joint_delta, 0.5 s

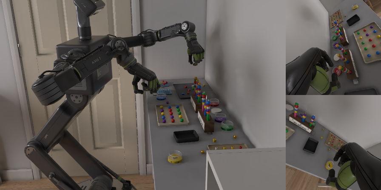R joints 82 80 -57 132 81 -82 43, 390 -285 239, 0 1 -100, 99 16 0, 13, tips 17 27 106, 18 67 107, 7 44 74, -10 40 66, -21 39 60. L joints 86 60 -69 86 106 -76 -33, 520 285 215, 1 1 -100, -51 86 1, 9, tips 18 -30 106, 18 -64 108, 6 -43 75, -10 -40 66, -22 -39 59. Torso joints 373. Base. Camera 673 -1431 660, -24 91 -34, 97 24 -4

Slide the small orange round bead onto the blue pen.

R500500500500499500500501t500499500i500500500m500500500r500501500l500500500 L424553511481535517369501t500500500i500500500m500500500r500500500l500500499 B500500500
